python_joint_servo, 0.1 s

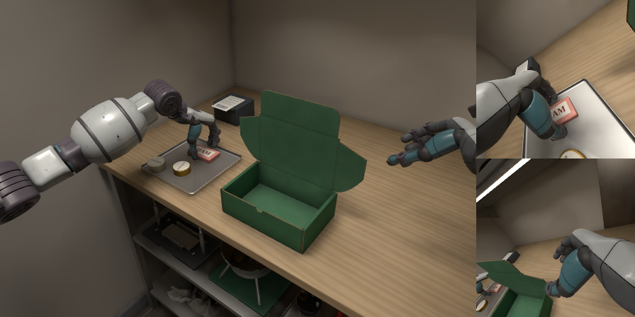R joints 74 51 -47 85 95 -45 37, 860 -237 255, 4 81 -58, 100 -4 1, 62, tips 21 17 153, 30 99 155, 6 99 155. L joints 62 35 -29 76 36 -69 16, 887 360 37, 0 0 -100, -100 0 0, 70, tips 22 -12 154, 30 -102 154, 6 -103 154. Torso joints 514. Base. Camera 188 -345 660, 64 52 -56, 60 -80 -5
right.servo_j([1.296, 0.895, -0.825, 1.486, 1.652, -0.779, 0.641])
right.gripper.move(0.062)
right.move_thumb(0.021, 0.017, 0.153)
right.move_index(0.030, 0.099, 0.155)
right.move_middle(0.006, 0.099, 0.155)
left.servo_j([1.078, 0.603, -0.505, 1.329, 0.628, -1.200, 0.273])
left.gripper.move(0.070)
left.move_thumb(0.022, -0.012, 0.154)
left.move_index(0.030, -0.102, 0.154)
left.move_middle(0.006, -0.103, 0.154)
torso.move(0.514)
base.move(0.000, 0.000, 0.000)

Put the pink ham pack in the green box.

right.move_thumb(0.022, 0.017, 0.153)
right.move_index(0.030, 0.100, 0.155)
right.move_middle(0.006, 0.100, 0.155)
left.servo_j([1.059, 0.609, -0.503, 1.346, 0.624, -1.193, 0.280])
left.gripper.move(0.069)
left.move_thumb(0.022, -0.013, 0.154)
left.move_index(0.030, -0.103, 0.154)
base.move(0.000, 0.000, 0.001)
